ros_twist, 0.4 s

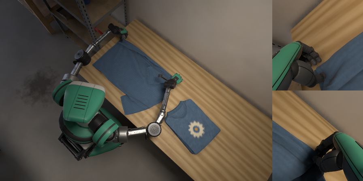R 773 -284 822, 16 0 -99, 99 0 16, 0, tips 16 45 122, 20 59 126, 3 58 126, -12 51 121, -28 53 109. L 786 312 817, -10 0 -100, -100 -1 10, 28, tips 15 -25 125, 21 -68 125, 4 -68 125, -13 -69 121, -28 -71 109. Base. Camera 189 -385 2077, 23 21 -95, 67 -74 0

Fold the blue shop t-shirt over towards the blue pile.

right_twist: {linear: {x: 0.000, y: 0.000, z: 0.000}, angular: {x: 0.00, y: 0.00, z: 0.00}}
right_gripper: {position: 0.001}
right_thumb: {thumb_x: 0.000, thumb_y: 0.000, thumb_z: 0.000}
right_index: {index_x: 0.000, index_y: 0.000, index_z: 0.000}
right_middle: {middle_x: 0.000, middle_y: 0.000, middle_z: 0.000}
right_ring: {ring_x: 0.000, ring_y: 0.000, ring_z: 0.000}
right_little: {little_x: 0.000, little_y: 0.000, little_z: 0.000}
left_twist: {linear: {x: -0.013, y: -0.002, z: 0.014}, angular: {x: 0.00, y: 0.00, z: 0.00}}
left_gripper: {position: 0.029}
left_thumb: {thumb_x: -0.001, thumb_y: 0.003, thumb_z: -0.003}
left_index: {index_x: 0.000, index_y: 0.000, index_z: 0.000}
left_middle: {middle_x: 0.000, middle_y: 0.000, middle_z: 0.000}
left_ring: {ring_x: 0.000, ring_y: 0.000, ring_z: 0.000}
left_little: {little_x: 0.000, little_y: 0.000, little_z: 0.000}
cmd_vel: {linear: {x: 0.000, y: 0.000}, angular: {z: 0.000}}
